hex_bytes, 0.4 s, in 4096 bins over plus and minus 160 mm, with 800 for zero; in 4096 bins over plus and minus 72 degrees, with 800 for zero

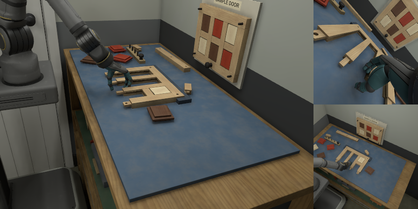R -118 450 910, -1 100 0, 92 1 38, 40, tips 13 13 105, 18 65 105, 4 66 105. Base. Camera 482, 3 49 87, 100 -6 0

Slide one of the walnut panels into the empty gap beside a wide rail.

5939176997F07F983605C7F96F07F58018FF80280091E806800800800
